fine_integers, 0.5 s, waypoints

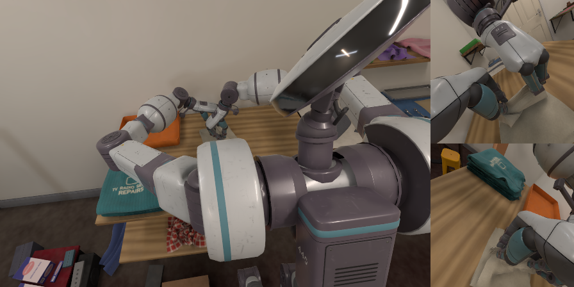R 662 144 869, 1 -25 -97, 0 97 -25, 0, tips 21 44 153, 29 64 154, 8 63 156. L 769 156 873, 1 -31 -95, 0 95 -31, 0, tips 22 -49 153, 30 -66 155, 7 -61 153. Base. Camera -178 213 1660, 71 -3 -71, -11 -99 -6
66188,14397,86857,-62,31090,-3908,0,2084,4405,15332,2883,6353,15423,789,6290,15563,76884,15597,87260,56,30944,-4943,0,2227,-4877,15261,3029,-6621,15528,662,-6106,15299,0,0,0

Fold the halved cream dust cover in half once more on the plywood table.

66319,11553,90111,-473,31187,-3009,0,2587,8320,13567,2878,3979,14209,671,4791,14740,76850,13250,90438,-381,31060,-4103,0,2643,-8447,13505,2789,-3921,14208,683,-5162,14729,10,-1,0
